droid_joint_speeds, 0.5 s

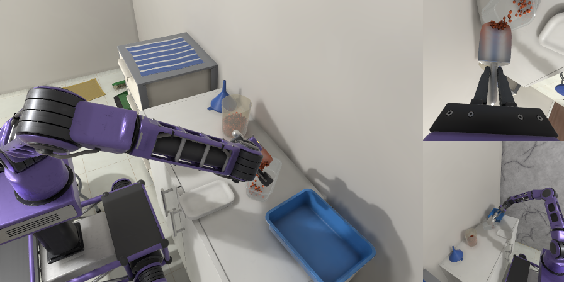R joints 66 47 43 87 28 57 -146, 573 -186 198, 46 66 -59, -84 11 -53, 16. Torso joints 86. Camera 223 -680 799, 31 64 -70, 90 -44 1

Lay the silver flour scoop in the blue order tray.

[0.13, 0.35, 0.06, -0.24, 0.14, 0.32, -0.06, 1.00, 0.000]
